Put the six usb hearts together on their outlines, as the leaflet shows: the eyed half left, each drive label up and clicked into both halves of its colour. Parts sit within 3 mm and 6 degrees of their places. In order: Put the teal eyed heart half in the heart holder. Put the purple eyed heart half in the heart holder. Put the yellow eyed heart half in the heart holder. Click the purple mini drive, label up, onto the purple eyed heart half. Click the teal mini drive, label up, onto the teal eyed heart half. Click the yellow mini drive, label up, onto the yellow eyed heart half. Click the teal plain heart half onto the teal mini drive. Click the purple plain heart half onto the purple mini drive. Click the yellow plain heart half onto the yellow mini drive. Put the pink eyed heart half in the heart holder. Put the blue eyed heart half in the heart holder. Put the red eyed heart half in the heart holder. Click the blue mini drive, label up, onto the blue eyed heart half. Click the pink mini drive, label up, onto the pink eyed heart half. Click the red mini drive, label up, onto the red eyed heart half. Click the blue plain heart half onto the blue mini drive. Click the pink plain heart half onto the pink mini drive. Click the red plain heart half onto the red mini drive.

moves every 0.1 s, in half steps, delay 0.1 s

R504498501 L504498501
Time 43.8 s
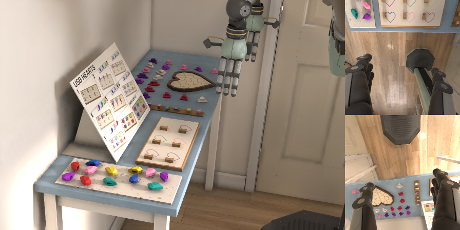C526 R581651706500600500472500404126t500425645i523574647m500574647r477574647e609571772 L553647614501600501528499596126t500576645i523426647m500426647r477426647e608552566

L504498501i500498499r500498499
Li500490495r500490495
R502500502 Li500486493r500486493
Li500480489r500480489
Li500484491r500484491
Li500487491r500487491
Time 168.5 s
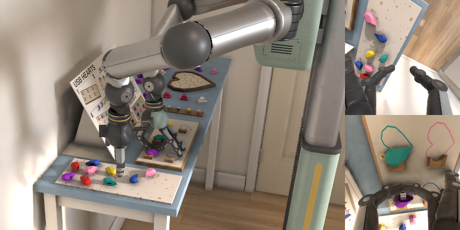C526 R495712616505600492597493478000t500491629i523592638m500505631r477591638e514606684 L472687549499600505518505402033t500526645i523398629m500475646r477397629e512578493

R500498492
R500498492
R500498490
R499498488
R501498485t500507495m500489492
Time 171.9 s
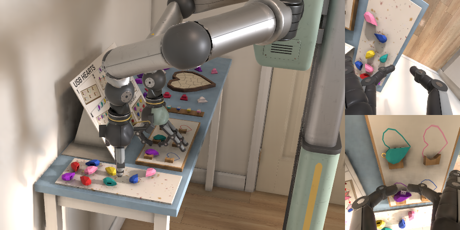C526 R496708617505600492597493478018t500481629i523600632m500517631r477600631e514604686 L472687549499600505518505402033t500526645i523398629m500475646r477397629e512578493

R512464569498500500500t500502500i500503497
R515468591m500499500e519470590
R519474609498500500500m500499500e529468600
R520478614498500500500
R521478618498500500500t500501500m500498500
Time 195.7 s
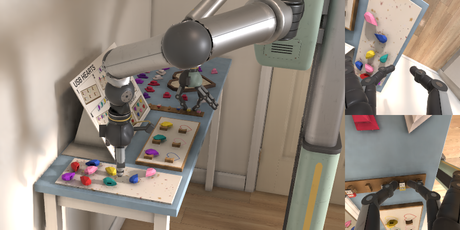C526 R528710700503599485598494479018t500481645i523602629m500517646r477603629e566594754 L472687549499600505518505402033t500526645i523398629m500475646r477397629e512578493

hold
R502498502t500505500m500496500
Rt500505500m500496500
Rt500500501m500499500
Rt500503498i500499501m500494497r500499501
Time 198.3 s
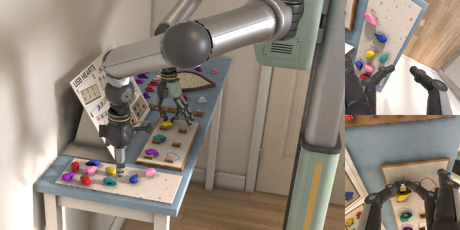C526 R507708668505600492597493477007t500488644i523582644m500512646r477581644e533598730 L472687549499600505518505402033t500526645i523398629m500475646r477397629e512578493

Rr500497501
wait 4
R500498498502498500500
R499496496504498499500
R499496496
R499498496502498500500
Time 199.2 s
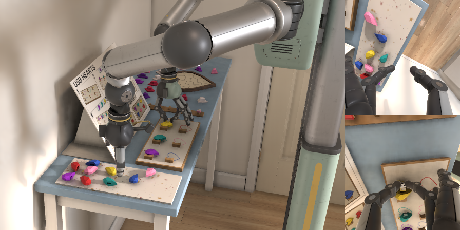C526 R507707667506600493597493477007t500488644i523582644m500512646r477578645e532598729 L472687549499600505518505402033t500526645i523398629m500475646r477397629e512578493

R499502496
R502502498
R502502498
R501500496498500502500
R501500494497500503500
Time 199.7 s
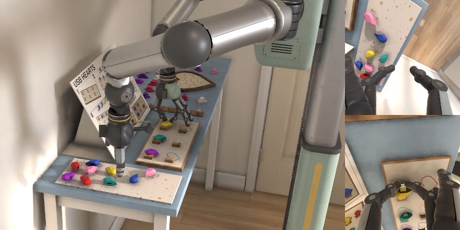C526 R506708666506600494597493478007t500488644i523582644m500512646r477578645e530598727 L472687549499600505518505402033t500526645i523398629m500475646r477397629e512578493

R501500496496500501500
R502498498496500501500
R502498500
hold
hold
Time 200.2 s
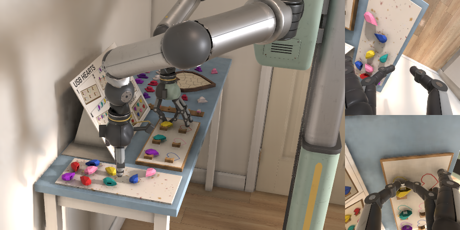C526 R506708665505600491597493478007t500488644i523582644m500512646r477578645e531599728 L472687549499600505518505402033t500526645i523398629m500475646r477397629e512578493

hold
hold
R502500498494500501500t500513494i500501499m500480491r500501500
R501500494488500503500t500523488i500502498m500467480r500503499
R500500492490500502500t500529483i500501499m500459471r500502499
R500500490494500501500t500529482i500498501m500459470r500500499
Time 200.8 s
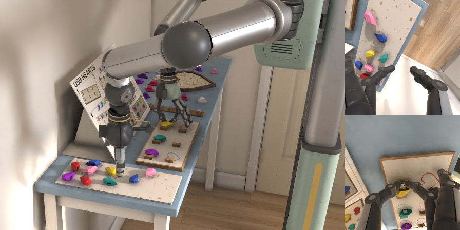C526 R506708664504599487597493479006t500488644i523582644m500511645r477579645e533599730 L472687549499600505518505402033t500526645i523398629m500475646r477397629e512578493

R498498484i500496502m500458470r500499500
R497498478r500499501
R497498476r500499501
R496496474
R496496474
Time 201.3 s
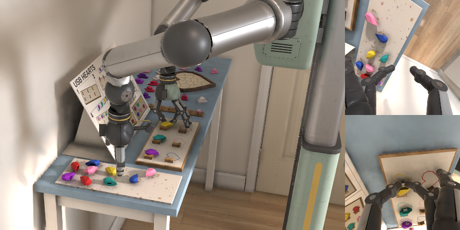C526 R505709663504599486597493478005t500489643i523579645m500512645r477579645e533600729 L472687549499600505518505402033t500526645i523398629m500475646r477397629e512578493

Rt500521488i500499500m500466479
R500496484t500508497m500487495
R502496491t500499500i500501500m500500501r500501500
R501496496i500501500m500501500
R502498500
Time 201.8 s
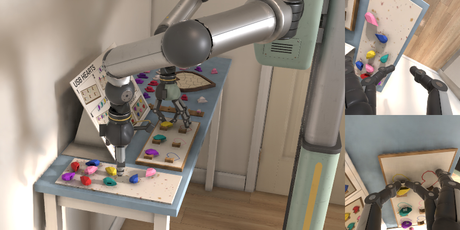C526 R505708663504599485597493478007t500488644i523578645m500513646r477578645e533600730 L472687549499600505518505402033t500526645i523398629m500475646r477397629e512578493

R502498500t500500499m500500499r500499500
R502498500t500498499m500502499r500499500
R502498502t500497500
Rt500498500m500502500
R503498503t500498500m500501500
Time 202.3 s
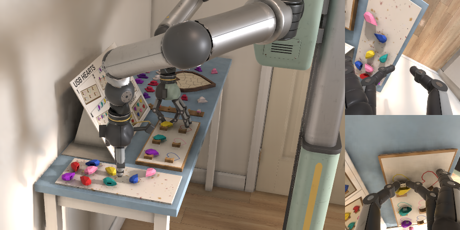C526 R506708663504599485597493479012t500486643i523579645m500515645r477578645e534600730 L472687549499600505518505402033t500526645i523398629m500475646r477397629e512578493

R503496503t500499500
Rt500498501i500510495m500500501r500510495
Rt500498501i500514492m500501501r500514492
Rt500497501i500514492r500516490
Ri500511493r500513491
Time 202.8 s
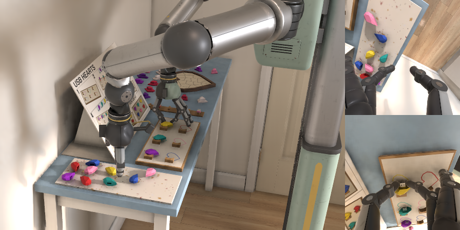C526 R506708664504599485597493479015t500483644i523587641m500516646r477586641e534599731 L472687549499600505518505402033t500526645i523398629m500475646r477397629e512578493

Ri500509493r500511492
Rm500501500
Rr500505496
Ri500504497
L502498502500502500500t500501500
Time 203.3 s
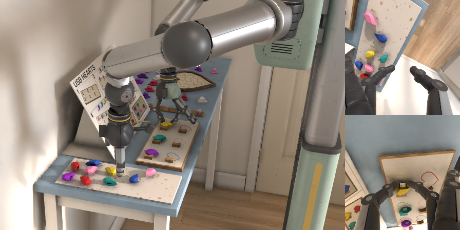C526 R506708664504599485597493479018t500482644i523597634m500517646r477601631e534599731 L472687549499600505518505402033t500526645i523398629m500475646r477397629e512578493

R502492502i500504496r500501499 L499500504500508500500
R503482503i500504497 L496504511500518500500
R505470511 L494508520500534500500
R508462527 L490510527500548500500
R516460552 L485514534500564500500
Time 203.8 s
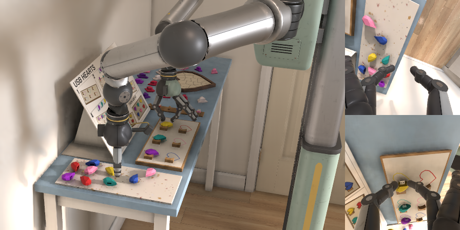C526 R506704664503599485597493479018t500482644i523602630m500517646r477602629e535597732 L471688551500600506503506400033t500526645i523398629m500475646r477397629e510579495

R525462574 L482520539500574500500
R530468596e567462560 L481522543502580500500e453500554
R534476611 L481524543502580500500e455496562
R537484617 L481526541500576502500
R537488615500502500500 L484526537500570502500
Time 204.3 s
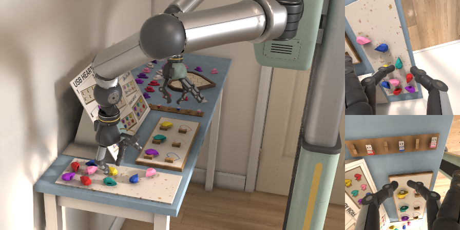C526 R512695686503599485597493479018t500481644i523602629m500518646r477602629e551588747 L466694561505600505439507421033t500526645i523398629m500475646r477397629e499579508

R532492603 L488524527500556500500
R528494588 L490522521500540500500
R521496563 L496518511500524500500
R513496538502500500500 L498510502502510500500
R506498517 L500504498e500514500
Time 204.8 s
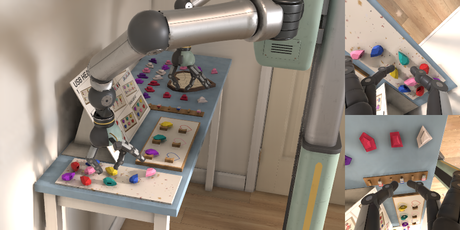C526 R520693712503599484597493478018t500481644i523602629m500518646r477602629e572585757 L462701569506600502410507458033t500526645i523398629m500475646r477397629e492581520

Le500508500
hold
hold
hold
L502498500
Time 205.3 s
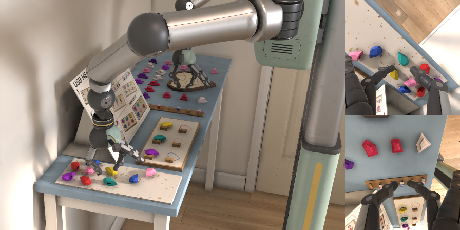C526 R520693714503599485597493478018t500481644i523602629m500518646r477602629e573584757 L462702569507600503409507459033t500526645i523398629m500475646r477397629e492582519

hold
hold
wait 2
L501500496
hold
hold
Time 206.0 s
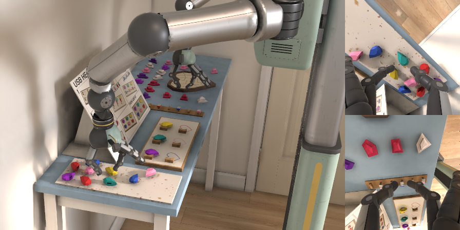C526 R520693714503599485597493478018t500481644i523602629m500518646r477602629e573584757 L462702568507600503409507459033t500526645i523398629m500475646r477397629e492582519

hold
L502508498
L501520494
L501530494
L502532498500498500500
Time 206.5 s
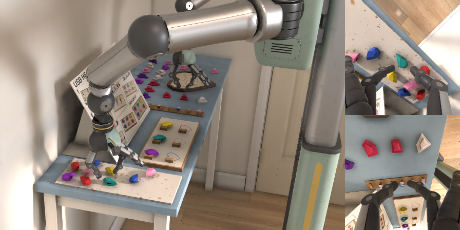C526 R520693714503599485597493478018t500481644i523602629m500518646r477602629e573584757 L462705568507600503409507459033t500526645i523398629m500475646r477397629e492584519

L502524498
L502514498
hold
L502500500
hold
hold
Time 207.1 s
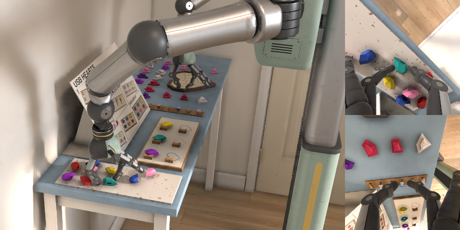C526 R520693714503599485597493478018t500481644i523602629m500518646r477602629e573584757 L462710567507600503410507458033t500526644i523398629m500475646r477397629e492587521

Lt500501501
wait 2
L502498502500502500500t500498500m500503500
L501498504500504500500t500495500m500505500
hold
L502498500t500495500m500505500
Lt500495500m500505500
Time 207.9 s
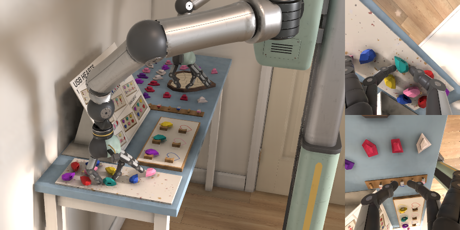C526 R520693714503599485597493478018t500481644i523602629m500518646r477602629e573584757 L462710568507600503409507459026t500523645i523398629m500479647r477397629e492587522

Lt500499500m500501500
Lt500497499i500501501m500505498r500502501
Lt500494498i500506505m500509497r500505505
Lm500510497r500506505
Lt500493498i500506505m500510497r500506505
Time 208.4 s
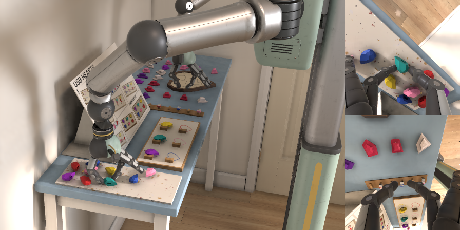C526 R520693714503599485597493478018t500481644i523602629m500518646r477602629e573584757 L462710568507600503409507459022t500521645i523400632m500481646r477400631e492587521

L502498500i500506505m500510497r500506505
Lt500492498i500507505r500506505
Li500507505m500511497r500507505
L502490500i500506504m500511496
L502482500i500507504m500512496
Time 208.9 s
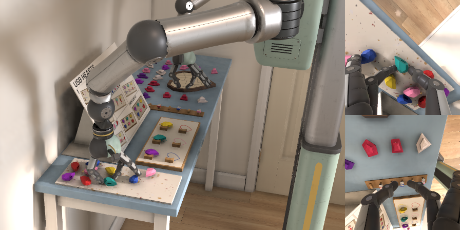C526 R520693714503599485597493478018t500481644i523602629m500518646r477602629e573584757 L462709568507600503409507459021t500520645i523409639m500481647r477409639e492587521

L503472503t500492497r500504502
L509464510r500504502
L516460527500502500500i500505502m500513495r500504502
L525462546i500505502r500505502
L538472569500504500500t500492497i500505502r500505502
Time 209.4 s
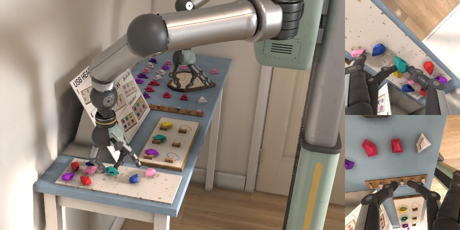C526 R520693714503599485597493478018t500481644i523602629m500518646r477602629e573584757 L464701572507600503409507460021t500520645i523418643m500482646r477415642e492583520

L547480588500504500500i500504502m500514495r500505502e477498552
L552486599500506500500t500491497r500504502e473500570
L552490603500506500500
L555494604500506500500
L554496602500504500500t500490497m500515495
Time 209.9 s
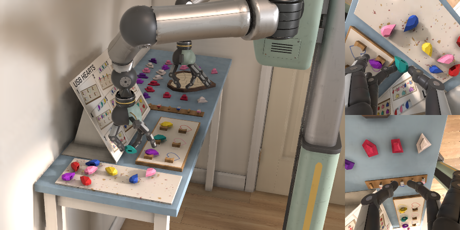C526 R520693715503599485597493478018t500481644i523602629m500518646r477602629e573584757 L477697598507600502407507464021t500520645i523422645m500482646r477422645e487582534

L554498602500504500500
L554502600500506500500e491514596
L554506602502506500500m500516494e497514601
L554508600502506500500t500490496
L550512591
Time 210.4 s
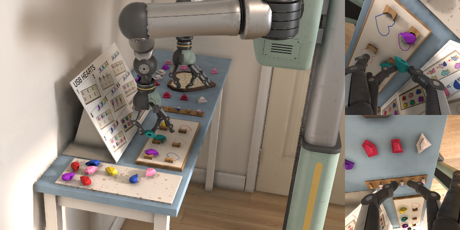C526 R520694715503599485597493478018t500481644i523602629m500518646r477602629e573585757 L491698627507600502405507469021t500520645i523423645m500482646r477422645e483586559

L544516582500504500500
L535524562500504500500
L524530542
L513532520
L506528507
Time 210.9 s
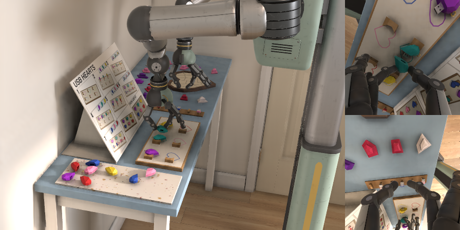C526 R520693715503599485597493478018t500481644i523602629m500518646r477602629e573585757 L501704645507600502404507472021t500520645i523423645m500482646r477422645e487594579

L502518498
L500508498
L502502498
hold
hold
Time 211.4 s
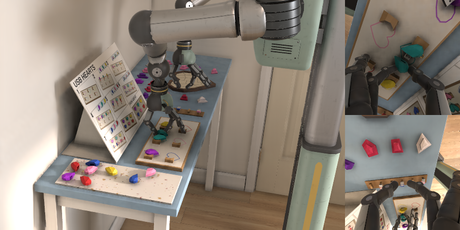C526 R520693715503599485597493478018t500481644i523602629m500518646r477602629e573585757 L501708645507600502404507472021t500520644i523423645m500482646r477422645e488597581

hold
hold
hold
hold
L502500498
L502502498
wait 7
L501500496
L501500494500502500500
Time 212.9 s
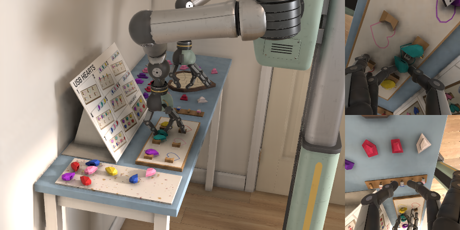C526 R520693715503599485597493478018t500481644i523602629m500518646r477602629e573585757 L501708645507600502404507472021t500520644i523423645m500482646r477422645e488597581

L498500492
L498500490
L497500488
L499500488
L500500490
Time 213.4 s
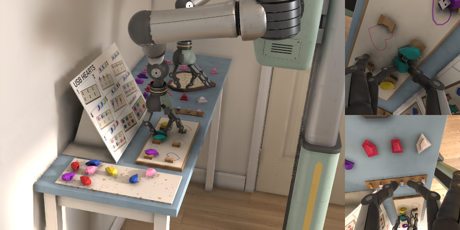C526 R520693715503599485597493478018t500481644i523602629m500518646r477602629e573585757 L500708644507600502404507473021t500520644i523423645m500482646r477422645e488597579

L500500490
L500500492
L501500494
hold
hold
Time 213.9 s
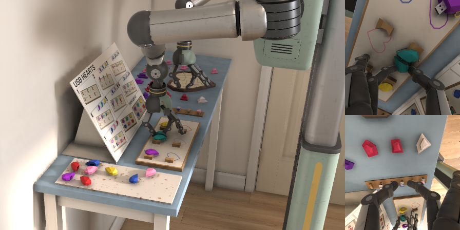C526 R520693715503599485597493478018t500481644i523602629m500518646r477602629e573585757 L500708642507600502404508472021t500520644i523423645m500482646r477422645e487596578

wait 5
L501500494t500487495m500521491
L500500490t500486495m500522490
L499500486m500523490
L498498484
L498498484
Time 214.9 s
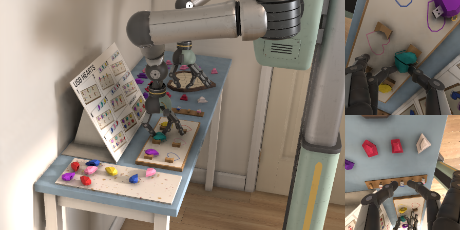C526 R520693715503599485597493478018t500481644i523602629m500518646r477602629e573585757 L499708640507600502404508472020t500520644i523423645m500482646r477422645e487596576

L498500484
L497500478
L496500474
L496500474
L496502474
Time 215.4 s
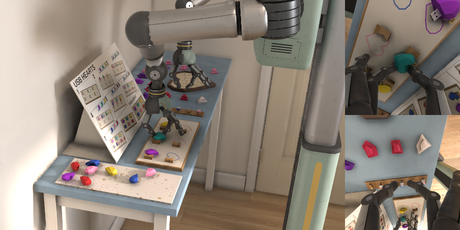C526 R520694715503599485597493478018t500481644i523602629m500518646r477602629e573585757 L499708640507600503404508473020t500519644i523423645m500481646r477422645e486596574

hold
hold
L499502480
L501502485e502494516
L502502491e504498516
L503502495e504500516
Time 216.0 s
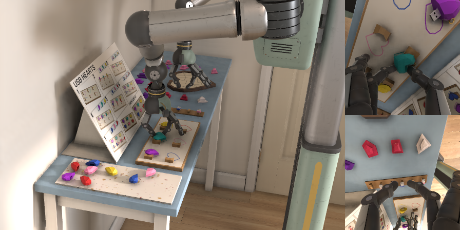C526 R520693715503599485597493478018t500481644i523602629m500518646r477602629e573585757 L499708640507600503404508472020t500518644i523423645m500480646r477422645e486595574

Le502502510
L503500493
hold
hold
hold
hold
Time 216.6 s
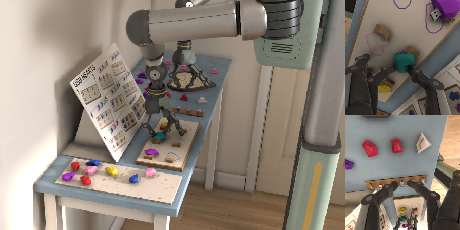C526 R520694715503599485597493478018t500481644i523602629m500518646r477602629e573584757 L499708640507600502404508472020t500519644i523423645m500481646r477422645e487595575

hold
L501500496t500493498m500512496
L500500498t500499500m500501500
L500498500t500501500m500499500
hold
L502498498t500501500m500500499
Lt500501500m500499500
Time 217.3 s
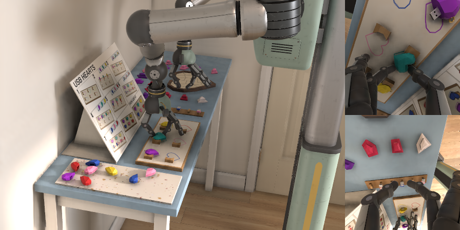C526 R520693715503599485597493478018t500481644i523602629m500518646r477602629e573584757 L499708640507600502404507472024t500520645i523423645m500479647r477422645e487595576

Lt500501500m500499500
Lt500501499
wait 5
L502490500
L501480496t500502501m500498500
L495472487500496500500t500504501i500492496r500492496
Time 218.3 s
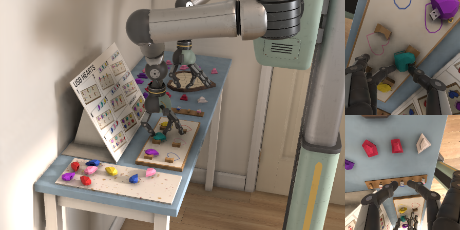C526 R520693715503599485597493478018t500481644i523602629m500518646r477602629e573584757 L499706640507600502404507472027t500522644i523423645m500477647r477422645e486594576

L487466472500490500500i500485491m500498500r500485491
L474468449500480500500t500504501i500481488r500484490
L463474427500472500500i500484490m500499500r500485490
L452484406502464500500i500488492r500488492
L445490394502458500500t500501500i500493495r500492494e500488391
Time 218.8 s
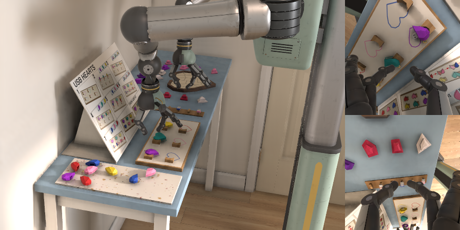C526 R520693715503599485597493478018t500481644i523602629m500518646r477602629e573584757 L492699627507600503410507456033t500526645i523403633m500475647r477404635e484590563

L441492388500456500500i500497497r500495496e507486396
L441492386500458500500e514490400
L441494388500458500500e519490405
L444494390500456500500i500499499e523492415
L441494388500456500500e528492418
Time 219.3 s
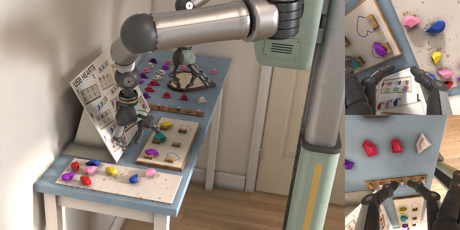C526 R520694715503599485597493478018t500481644i523602629m500518646r477602629e573584757 L475697597505600506436508424034t500527645i523398630m500475647r477397629e487587534

L442494390500458500500e530494427
L440494393498456500500e531494438
L438494401498456500500e523498456
L431498424500458502500e508498482
L421502452500458502500e492506512
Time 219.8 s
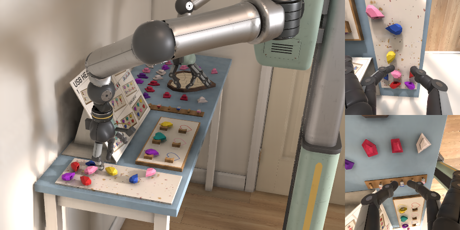C526 R520694714503599485597493478018t500481644i523602629m500518646r477602629e573584757 L458696568502600507473507404034t500527645i523398629m500475647r477397629e495585514

L409508486498458500500
L407516513498460500500
L416516528500466502500
L436516525500474502500
L462514515500484502500
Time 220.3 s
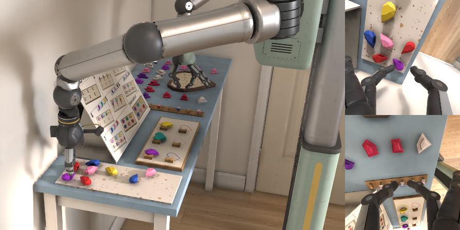C526 R520694715504599485597493478018t500481644i523602629m500518646r477602629e573584757 L434700568500600507508507401034t500527645i523398629m500475647r477397629e490589526

L483510506
L496504501500498500500
L500500500
hold
hold
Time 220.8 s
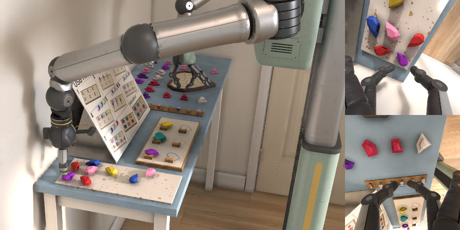C526 R520693714503599485597493478018t500481644i523602629m500518646r477602629e573584757 L430702570500600507513507401034t500527645i523398629m500475647r477397629e488593534

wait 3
L502508500500502502500
L502520500498504502500
L502530500
L502532500500502500500
L504524499
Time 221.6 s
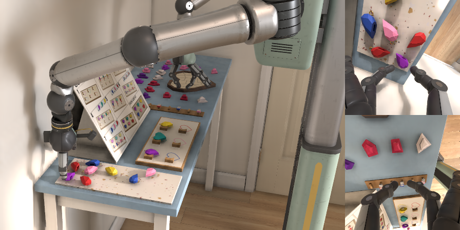C526 R520693714503599485597493478018t500481644i523602629m500518646r477602629e573584757 L429706570499600507512507401034t500527645i523398629m500475647r477397629e488595536

L502512498
hold
hold
hold
hold
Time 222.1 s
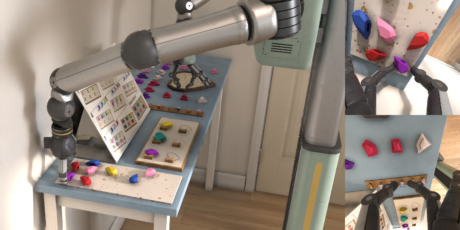C526 R520693714503599485597493478018t500481644i523602629m500518646r477602629e573584757 L430710570499600507511507401034t500527645i523398629m500475647r477397629e488598537

hold
hold
hold
L504500499
hold
hold
L502500498
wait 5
L502498500t500497500m500504500
L502496500500498500500t500495500m500505500
Lm500505500
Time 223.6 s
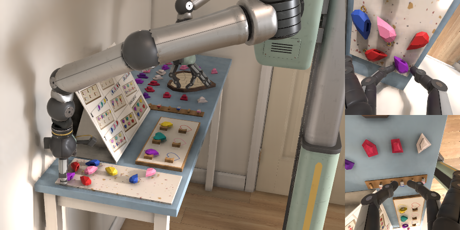C526 R520693714503599485597493478018t500481644i523602629m500518646r477602629e573584757 L429710570499600507511507401031t500526645i523398629m500477647r477397629e488598538

Lt500495500m500505500
Lt500501500m500505500
Lt500501500m500505500
Lm500506500
Lt500495499m500503499r500501501
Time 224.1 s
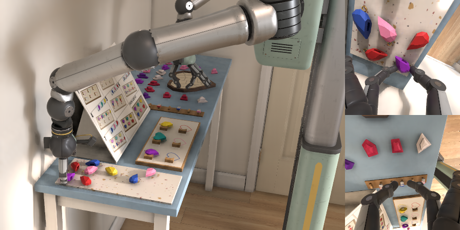C526 R520693714503599485597493478018t500481644i523602629m500518646r477602629e573584757 L429710570499600507512507401024t500525645i523398629m500483647r477397629e488598538

Lt500491498i500505504m500507497r500503503
Li500506505m500505498r500506505
Li500506505m500506498r500507506
Lt500491497i500506505m500508497r500507505
Lt500490497i500506505m500511496r500506505
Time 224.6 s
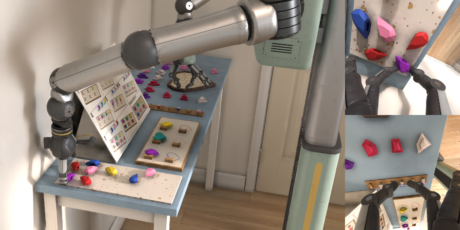C526 R520693714503599485597493478018t500481644i523602629m500518646r477602629e573584757 L429710570499600506512506401022t500523645i523403634m500484647r477403634e488598537

L502492502t500488496i500507505m500512495r500507505
L502482500t500488496i500507504m500514494r500507504
L505468497502502500500t500487496i500507504r500505503
L513460493500506500500i500507504m500516494r500505503
L530456487500514500500i500507504r500506503
